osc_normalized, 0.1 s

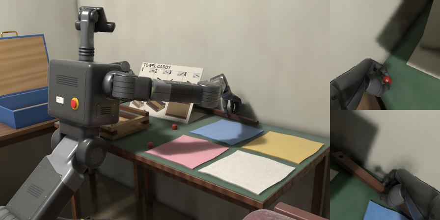R 708 -306 791, 4 0 -100, 99 -13 4, 18, tips 16 31 124, 20 64 125, 4 63 125, -13 63 121, -27 61 110. L 711 337 795, 0 0 -100, -91 42 0, 14, tips 15 -32 124, 23 -62 126, 6 -60 125, -10 -43 56, -22 -42 51. Base. Camera -843 -1183 1349, 73 62 -29, 64 -77 -3

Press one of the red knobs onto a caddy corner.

[-0.012, -0.049, 0.042, 0.000, 0.000, 0.000, 0.92, -0.011, 0.005, -0.004, 0.001, -0.006, -0.006, 0.000, 0.000, 0.000, 0.000, 0.000, 0.000, 0.000, 0.000, 0.000, -0.018, 0.010, 0.086, 0.000, 0.001, -0.007, 1.00, 0.000, 0.000, 0.000, 0.000, 0.000, 0.000, 0.000, 0.000, 0.000, 0.000, 0.000, 0.000, 0.000, 0.000, 0.000, 0.000, 0.000, 0.000]
